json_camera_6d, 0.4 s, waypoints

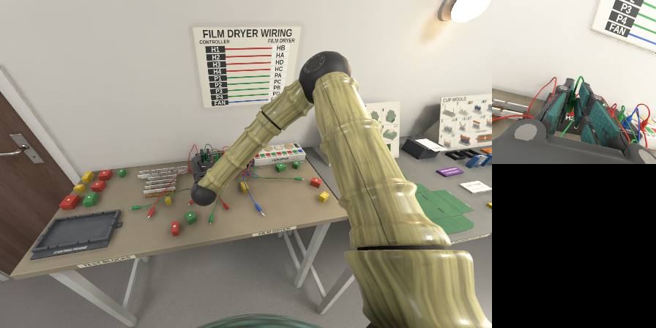R -178 -36 813, -15 -58 80, 99 -9 12, 13. Base. Head -17 38. Camera 609, 0 -79 -61
{"arm": {"position": [-0.178, -0.036, 0.813], "rotation": [-0.003, -0.807, -0.591, 0.988, -0.094, 0.123], "gripper": 0.013}, "base": [0.000, 0.000, 0.000], "head": [-0.294, 0.662]}

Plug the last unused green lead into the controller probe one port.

{"arm": {"position": [-0.199, -0.050, 0.875], "rotation": [-0.005, -0.806, -0.591, 0.988, -0.097, 0.123], "gripper": 0.000}, "base": [0.000, 0.000, 0.000], "head": [-0.294, 0.662]}
